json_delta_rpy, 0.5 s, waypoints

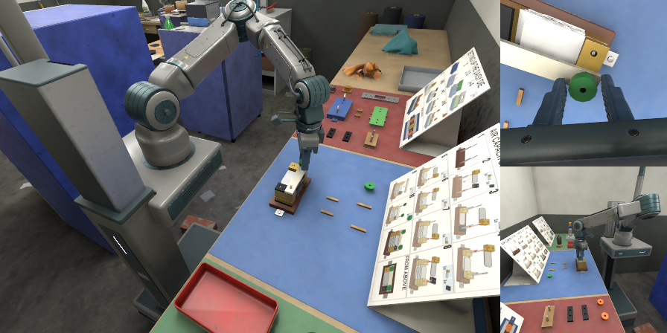R 207 -396 99, 0 0 -100, 93 38 0, 38. Base. Camera -372 -514 588, 67 35 -66, 42 -90 -5

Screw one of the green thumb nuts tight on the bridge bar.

{"arm": {"position": {"x": 0.7, "y": 0.7, "z": 0.6}, "rotation": {"roll": -0.2, "pitch": -0.1, "yaw": 11.5}, "grip": 0.36}}
